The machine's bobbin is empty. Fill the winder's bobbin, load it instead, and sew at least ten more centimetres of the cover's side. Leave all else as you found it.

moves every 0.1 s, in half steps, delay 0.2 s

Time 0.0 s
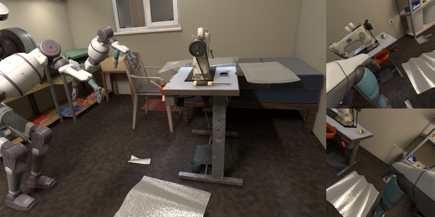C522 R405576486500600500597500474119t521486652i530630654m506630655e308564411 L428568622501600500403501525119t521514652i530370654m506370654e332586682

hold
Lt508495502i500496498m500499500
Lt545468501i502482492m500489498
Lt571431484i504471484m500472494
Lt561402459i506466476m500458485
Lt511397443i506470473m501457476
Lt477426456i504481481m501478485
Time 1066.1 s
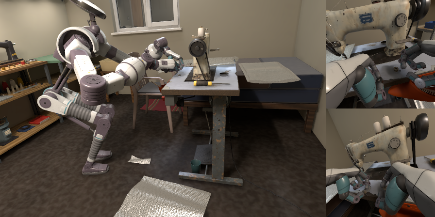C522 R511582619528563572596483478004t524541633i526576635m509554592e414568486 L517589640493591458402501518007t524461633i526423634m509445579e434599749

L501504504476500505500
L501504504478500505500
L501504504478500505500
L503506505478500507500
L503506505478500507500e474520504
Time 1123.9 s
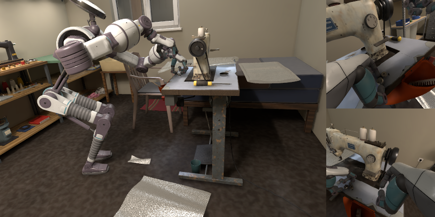C522 R505554579507594534598500480000t524544633i527573636m508554593e406529475 L521592626489596476417504555018t524469633i526415635m509446593e447592738

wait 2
Lt501500500
L500504500
L500508500
L500500500
Lt500500501
hold
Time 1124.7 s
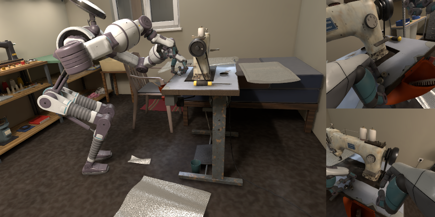C522 R505554579507594534598500480000t524544633i527573636m508554593e406529475 L521592626489596476417504555018t525468632i526415635m509446593e447592738

hold
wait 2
L500498500t499500500
L500496500
L500496500
hold
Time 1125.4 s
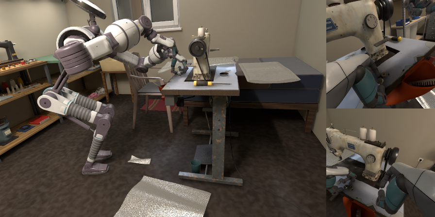C522 R505554579507594534598500480000t524544633i527573636m508554593e406529475 L521591626489596476417504555018t524468633i526415635m509446593e447592738

hold
Lt501498500i500501500
Lt500495500i500505500
hold
Lt500497500i500505500
Li500505500
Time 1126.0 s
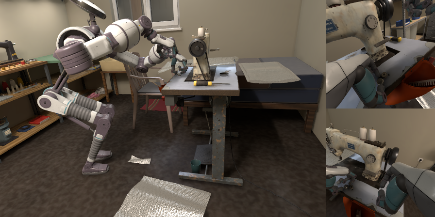C522 R505554579507594534598500480000t524544633i527573636m508554593e406529475 L521591626489596476417504555012t524465633i526419635m509446593e447592738

Lt500499500i500505500
Lt500498500i500505500
Lt500501499i500500499
L500500500t500499498i500502498m500500498
Lt501496498i501503498m500501496
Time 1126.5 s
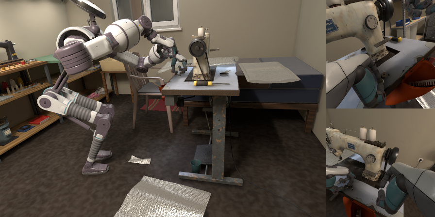C522 R505554579507594534598500480000t524544633i527573636m508554593e406529475 L521591626489596476417504555008t524464633i526424635m509446593e447592738

hold
Li500503500m500500496
Lm500500496
Lm500500496
Lm500499497
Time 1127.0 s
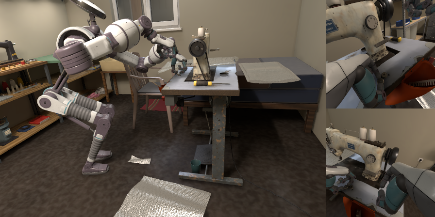C522 R505554579507594534598500480000t524544633i527573636m508554593e406529475 L521591626489596476417504555007t524463633i527424635m509446587e447592738

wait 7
Lt500499500i500502500
Lt499500500i500501500
Lt500501500i500499500
hold
Lt501501500i500498500
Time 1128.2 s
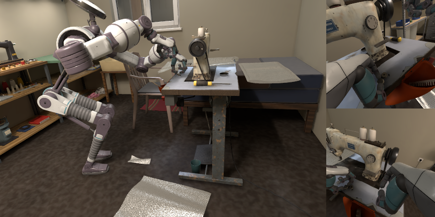C522 R505554579507594534598500480000t524544633i527573636m508554593e406529475 L521591626489596476417504555008t524463633i526424635m509445584e447592738

Lt500502500
Lt500505501i499496500
Lt500503500
Lt500501500i500496500m500500504
Lt500498500i500498500m500500507
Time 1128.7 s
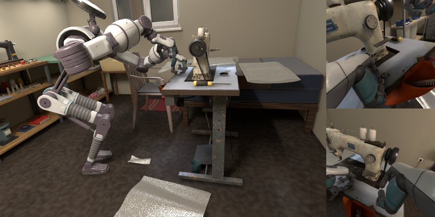C522 R505554579507594534598500480000t524544633i527573636m508554593e406529475 L521591626489596476417504555015t524468633i526420635m509445584e447592738

Lm500500507
hold
Lm500500502
hold
Lm500500501
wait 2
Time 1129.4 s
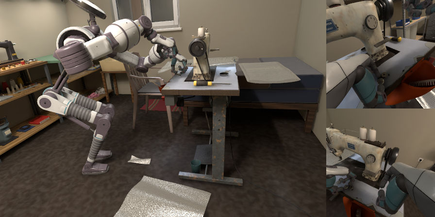C522 R505554579507594534598500480000t524544633i527573636m508554593e406529475 L521591626489596476417504555014t524466633i526418635m509445592e447592738

hold
L500502498
L500504498
hold
L500502500
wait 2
Lt500497500i500504500
Lt500495500i501505500
Li501505500
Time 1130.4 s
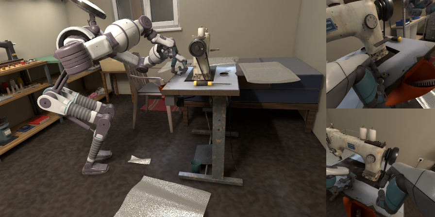C522 R505554579507594534598500480000t524544633i527573636m508554593e406529475 L521592626489596476417504555013t524465633i526419635m509445592e447592738

Lt499500500i500502500
Lt500501499i500502499
Lt500498498i500504498m500500496
Lt501495498i501505497
Lm500500496
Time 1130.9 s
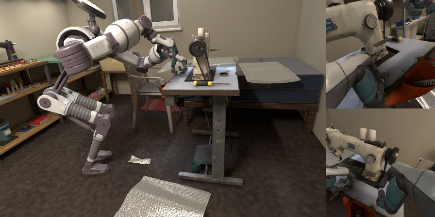C522 R505554579507594534598500480000t524544633i527573636m508554593e406529475 L521592626489596476417504555009t524463633i526423635m509445591e447592738

Lt501494498i501505498m500500496
Lm500500496
Lm500500496
Li501505499m500500496
Lm500500496
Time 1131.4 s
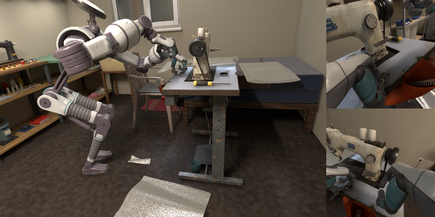C522 R505554579507594534598500480000t524544633i527573636m508554593e406529475 L521592626489596476417504555007t524462632i527424634m509445584e447592738

hold
Li501506498m500499497
hold
hold
hold
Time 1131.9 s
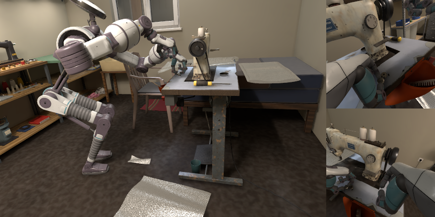C522 R505554579507594534598500480000t524544633i527573636m508554593e406529475 L521591626489596476417504555007t524462633i527424635m509444579e447592738

hold
L500502500
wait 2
Lt500497499i500503499
Lt499500500i500501500
Lt500501500i500499500
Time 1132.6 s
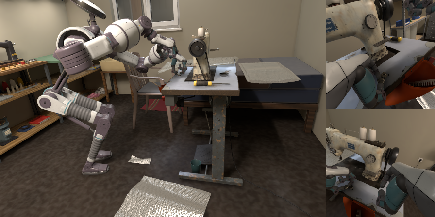C522 R505554579507594534598500480000t524544633i527573636m508554593e406529475 L521592626489596476417504555007t524462633i527424635m509444579e447592738

hold
Lt500501500i500499500
Lt500502500i500499500
Lt500505500i499495499m500500501
Li499494499m500501506
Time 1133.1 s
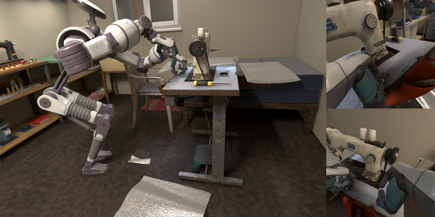C522 R505554579507594534598500480000t524544633i527573636m508554593e406529475 L521592626489596476417504555010t524464633i527422635m509444579e447592738

Lt500502500i499496500m500502509
Lm500502509
Lt500499501m500500507
Lm500499505
hold
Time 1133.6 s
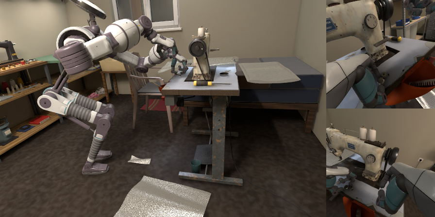C522 R505554579507594534598500480000t524544633i527573636m508554593e406529475 L521592626489596476417504555016t524468633i526417635m509446590e447592738

L500502500
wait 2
L500502500505500497500
L500500500510500492500
L499500498515500489500
L499498498516500485500
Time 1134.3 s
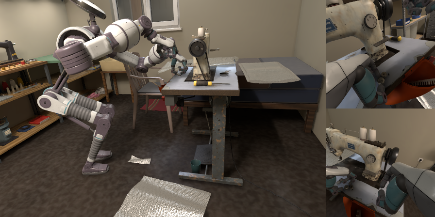C522 R505554579507594534598500480000t524544633i527573636m508554593e406529475 L521592626491597479417504556015t525467633i526417635m509445593e447591738

L499498498518500486500
L500498498518500486500
L499498498515500487500
L499496498513500491500
L500498500507500496500
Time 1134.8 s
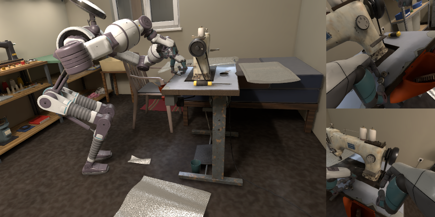C522 R505554579507594534598500480000t524544633i527573636m508554593e406529475 L522591626503600493417506556015t524467633i526417635m509445593e450587737

hold
hold
hold
L498500500500496500500
L499500498500490500500
L499500498500484500500
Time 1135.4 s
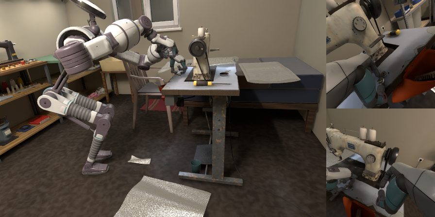C522 R505554579507594534598500480000t524544633i527573636m508554593e406529475 L522591626505600497417506556015t524467633i526417635m509445593e451587736

L499500498500480500500
L497500497500480500500
L497502495500480500500
L499502498500482498500
L500500498502486499500
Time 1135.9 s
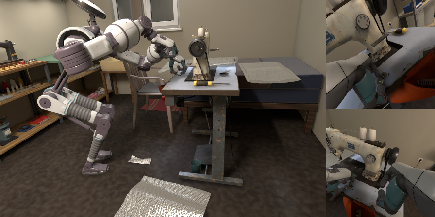C522 R505554579507594534598500480000t524544633i527573636m508554593e406529475 L521591625505600497409506542015t524467633i526417635m509445593e451588733

hold
L500500498500498500500
hold
hold
hold
